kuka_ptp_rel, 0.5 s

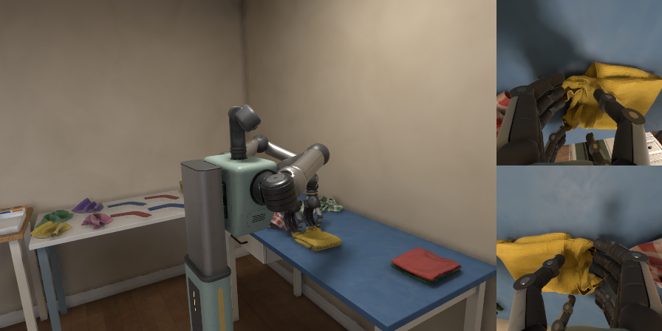R joints 105 -20 -113 80 -74 17 104, 435 132 899, 4 -15 -99, 9 98 -15, 44, tips 0 -32 145, 23 30 147, 0 30 147, -23 30 147. L joints 106 26 -123 93 -57 20 -117, 554 125 894, -6 -16 -98, -7 -98 17, 45, tips 0 32 145, 23 -31 147, 0 -31 147, -23 -30 147. Torso joints 723. Base. Camera -550 -1095 1559, 50 84 -21, 86 -52 -5

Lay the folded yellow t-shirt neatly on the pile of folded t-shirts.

R: PTP_REL {A1 7.11, A2 8.24, A3 3.01, A4 12.00, A5 2.34, A6 1.66, A7 3.96}
L: PTP_REL {A1 4.64, A2 -4.63, A3 2.81, A4 -0.31, A5 -5.44, A6 3.70, A7 3.97}
L: GRIP(44.6)
